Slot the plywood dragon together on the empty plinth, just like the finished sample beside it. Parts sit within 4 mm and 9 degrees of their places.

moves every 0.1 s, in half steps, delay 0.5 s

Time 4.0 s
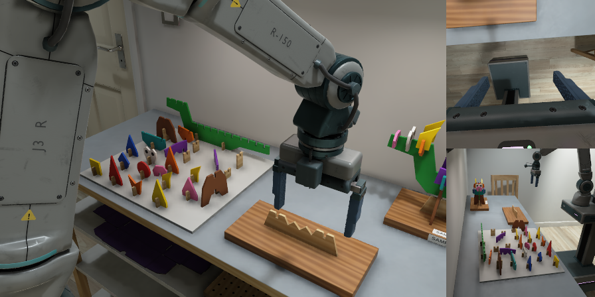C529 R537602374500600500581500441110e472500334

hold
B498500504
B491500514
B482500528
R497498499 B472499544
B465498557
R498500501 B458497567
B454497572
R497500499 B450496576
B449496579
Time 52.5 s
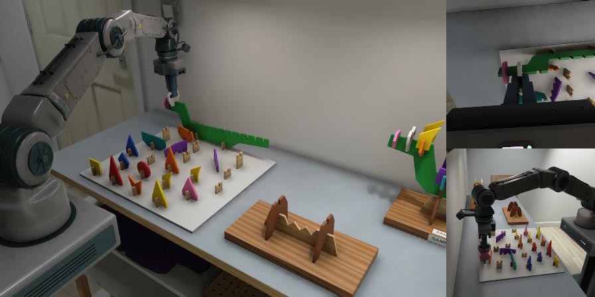C529 R456627578505600495580493440005e426556499

hold
R503500497501500502500
R507496495503500503500
R508492494505500507500
R509490492506500508500
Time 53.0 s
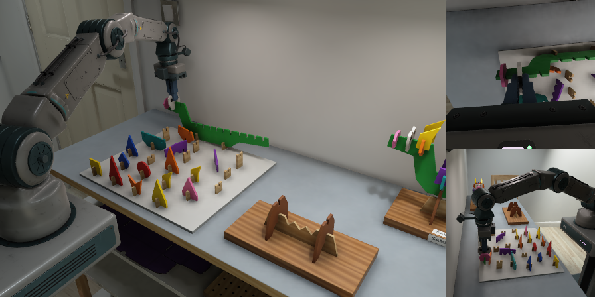C529 R456630578505600495580493440005e426556499

R508492494505500507500
R507494495504500505500
R503498497
R502498499501500502510
hold
hold
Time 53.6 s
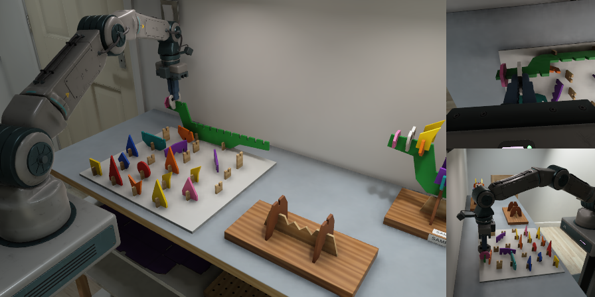C529 R458628577501600498580498440005e428552496

hold
R499498498
R501484497
R501468497
R501456497
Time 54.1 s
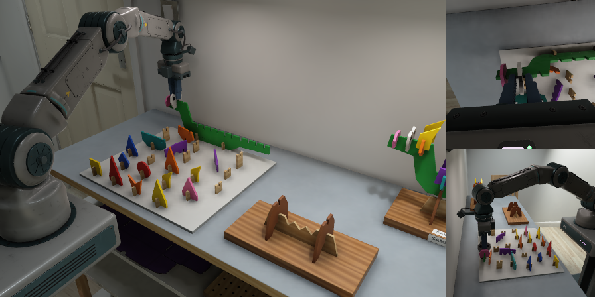C529 R458628576499600500580501440015e429551496

R503456497499502498500
R504468494499514498500
R505484491500528500500
R506494489500536500500
R508498488500540500503
R505498487500540500500
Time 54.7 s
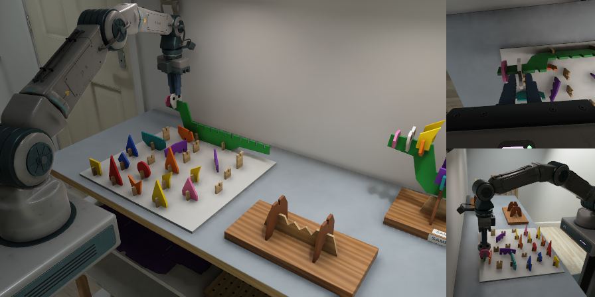C529 R459621576499600500580501440015e429549494

R505498487500540500500
R507498486500540500500
R509500485500540500500
R509502485500540500500
R509502485500540500500
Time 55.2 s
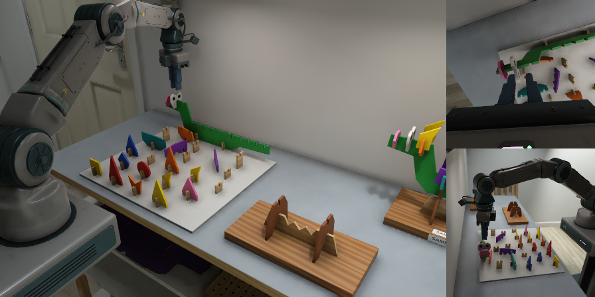C529 R460618574500600500561500421018e428545493

R507502486500540500500
R508502483500540500500
R508504483500540500500
R509504485500540500500
R507506486500540500500
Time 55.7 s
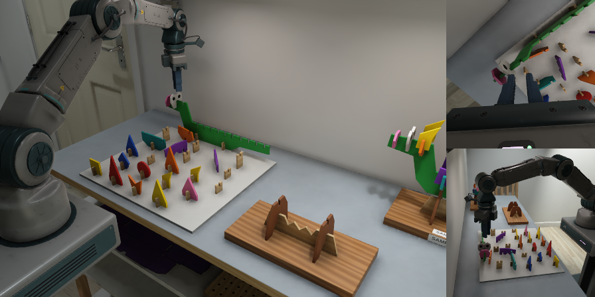C529 R462618570500600500530500405018e427542491

R507508486500540500500
R509508485500540500500
R509510485500540500500
R509512485500540500500
R506516484500540500500
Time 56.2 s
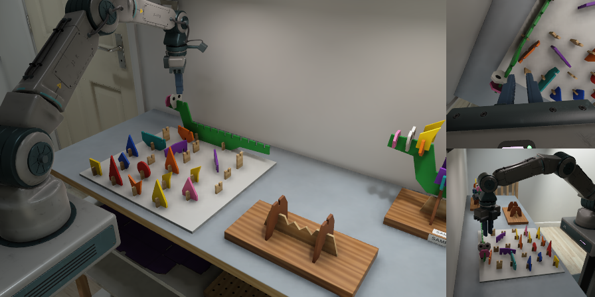C529 R464619566499600500494500400018e425539490

R507520486500540500500
R507524486500540500500
R508532488500540500500
R508542488500540500500
R506558489500532500500
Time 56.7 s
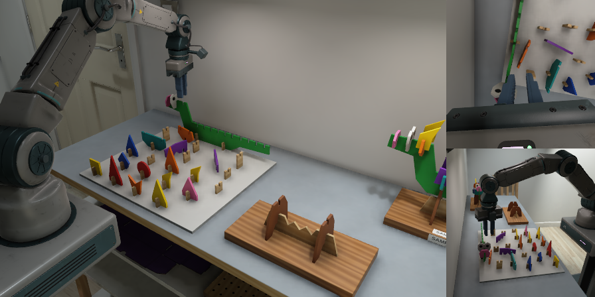C529 R466621563499600500459500409018e424538489

R504572490500522500500
R502570495500512500500
R501556497
R500530500
hold
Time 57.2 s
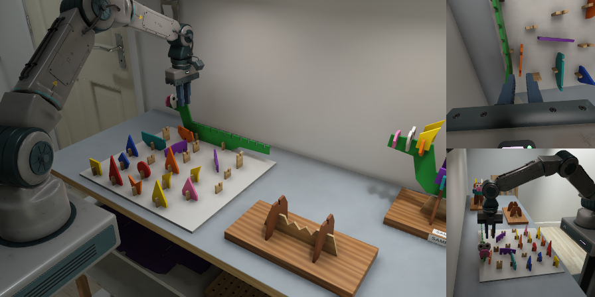C529 R468630559499600500430500429018e423540491

hold
hold
hold
R502510499
R504524498
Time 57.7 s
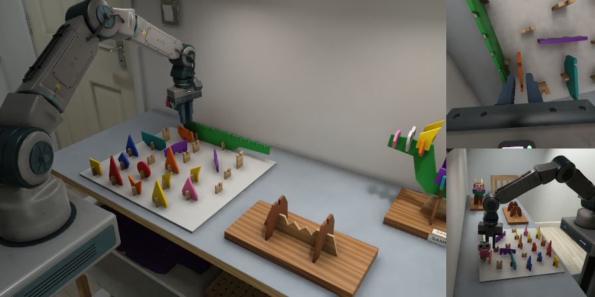C529 R468643558499600500425499434018e424545494

R502536499499500498500
R500538500
R500534500
R502524499
R502512499
hold
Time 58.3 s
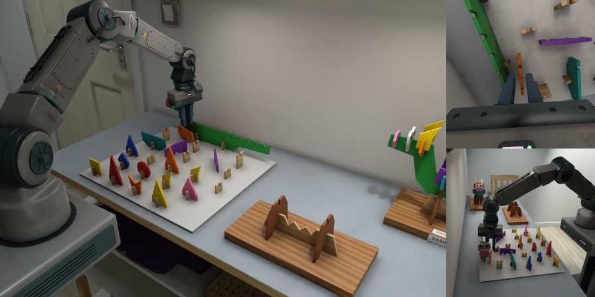C529 R469647558500600500425500434018e424547495

hold
R500500500500500500482
hold
hold
hold
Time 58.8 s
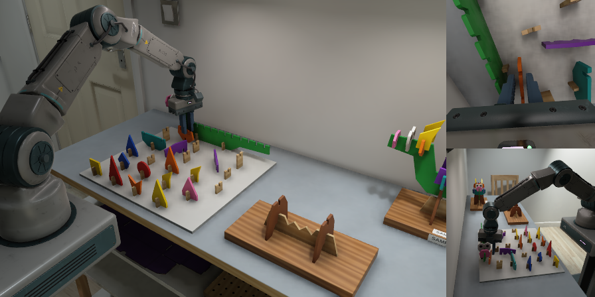C529 R469652558500600500425500434018e424549496

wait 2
R500482500
R500462500
R500432500
R500412500
R500394500
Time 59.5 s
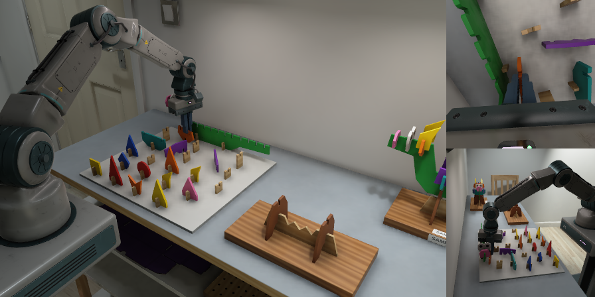C529 R469652558500600500425500434005e424549496

R498386501500498500500
R500384504500488500500
R499390507500474500500
R499410509500466500500
R499432509500462500500
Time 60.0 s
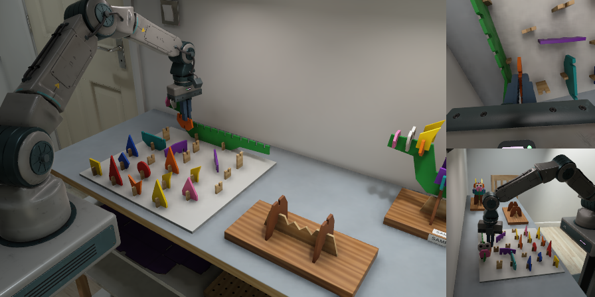C529 R469635558500600500425500434005e423541492

R500454511498462501500
R500466511498462501500
R498478512500462500500
R498486512500460500500
R498494512500460500500
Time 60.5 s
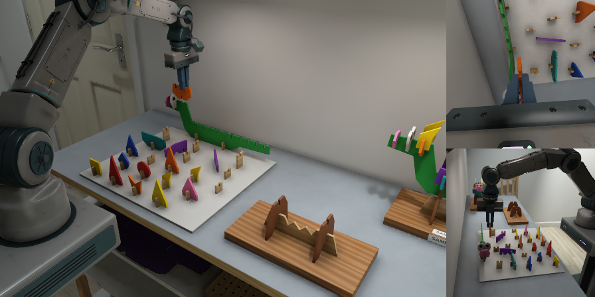C529 R469610560501600500441501419005e423534486

R499500513501460502500
R499504513501460502500
R499506513500460500500
R499512513500460500500
R497514514500460500500
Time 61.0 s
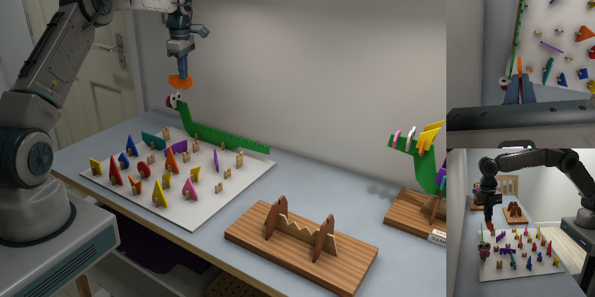C529 R468604563500600500472500404005e425535487

R499514513500460500500
R499516513502458499500
R498518512500458500500
R498516512500460500500
R499518513500460500500
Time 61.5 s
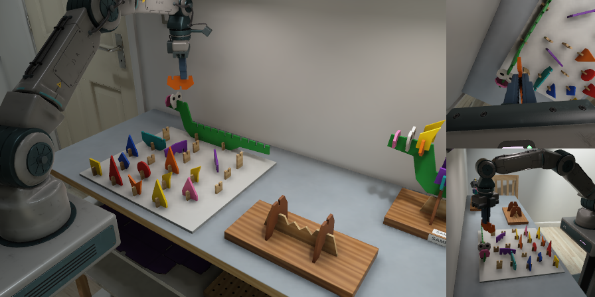C529 R468606566500600500508500400005e428539488

R499518513500460500500
R498518512500460500500
R498516512502460499500
R498516512502460499500
R500514511500462500500
